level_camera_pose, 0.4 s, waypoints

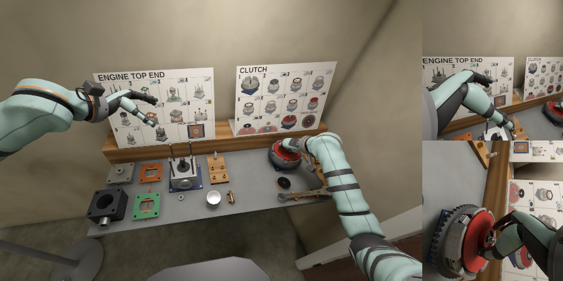R 341 528 471, 33 83 44, -81 1 59, 27, tips 13 11 105, 13 65 105, 5 37 53. L -153 252 355, 76 62 17, 18 4 -98, 81, tips 13 10 103, 18 -89 104, 3 -89 105. Base. Camera 1447, 1 71 70, 100 -1 0
R585632368533583544419501559027t500500500i500500500m500500500 L462563339576562517518504402081t500500500i500500500m500500500 B500500500

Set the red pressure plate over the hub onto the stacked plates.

R585633368533583544419501559032t500496500i500504500
